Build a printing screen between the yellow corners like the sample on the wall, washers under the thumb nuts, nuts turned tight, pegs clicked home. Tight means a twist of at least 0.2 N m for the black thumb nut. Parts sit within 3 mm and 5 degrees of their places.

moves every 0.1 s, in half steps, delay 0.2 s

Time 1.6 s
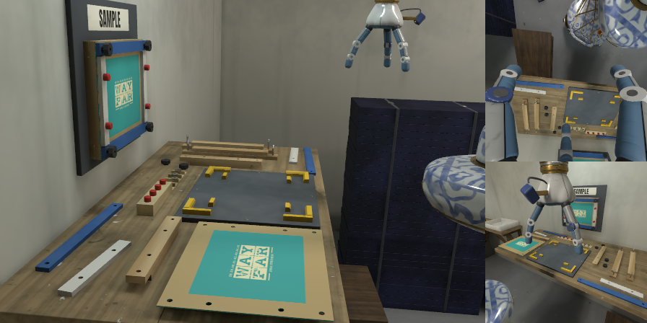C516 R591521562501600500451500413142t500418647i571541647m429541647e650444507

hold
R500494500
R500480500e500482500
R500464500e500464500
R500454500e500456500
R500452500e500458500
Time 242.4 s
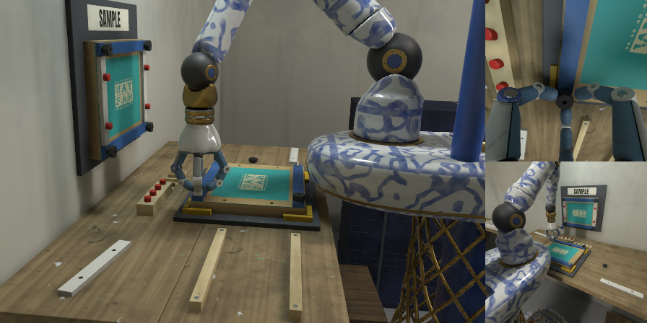C516 R481586486501600499592498460029t500478633i520511633m481511633e519459519

R500500502500388502500
R500498502500406502500
R500498500500432500500
R498500500500464500500
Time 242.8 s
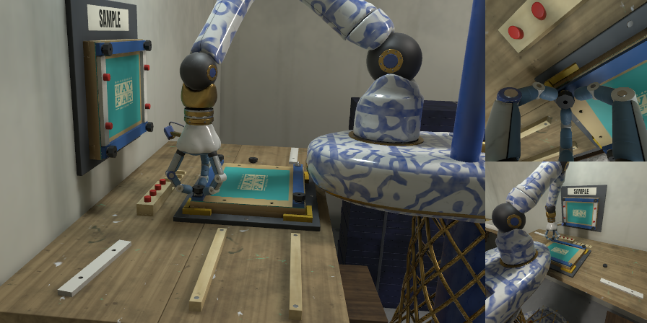C516 R481586486501600500590499544029t500478633i520511633m481511633e518464528

R500502500500488500500
hold
hold
R500498500500502500500t500503500i497499500m503498500
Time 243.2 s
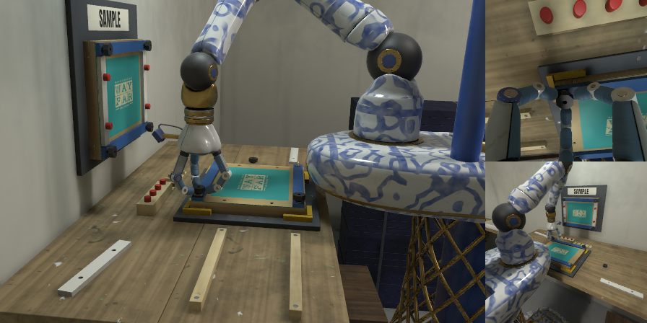C516 R481586486501600500571499571029t500478633i520511633m481511633e517465530

R500498500500506500500t500505500i496498500m505497500
R500500500500514500500t500501500i495498500
R502500500500524500500t500499500i496497500m505497500
R502500500500546500500t500502498i498499498m503498498
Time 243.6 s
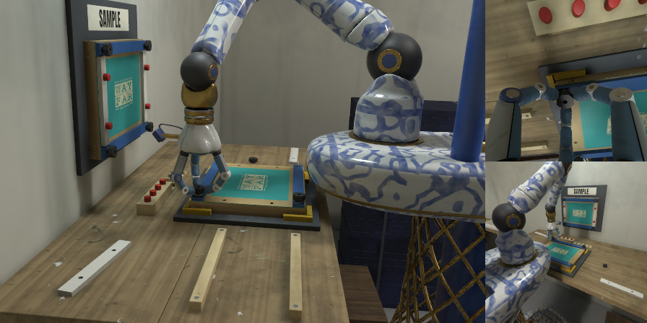C516 R481586486501600500572499569025t500479633i518510633m483510633e517465530

R500500500500572500500t500506497i493497495m506496495
R500500500500594500500t500510495i489495492m510494492
R500500500500606500500i488495492m511493492
R500498500500612500500i489495493
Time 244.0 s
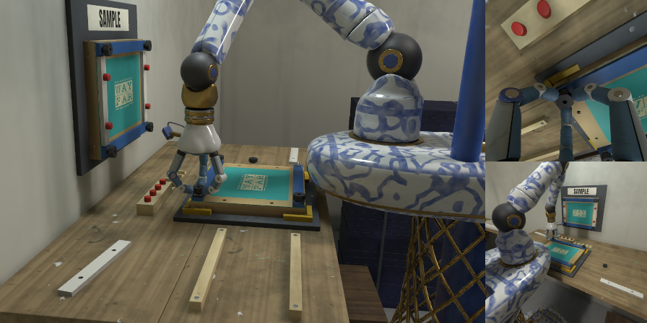C516 R481586486501600500595499532021t500480632i516509632m485509633e518463527

R502498500500614500500
R502498500500614500500
R500498498500614500500m510492492
R500498498500612500500
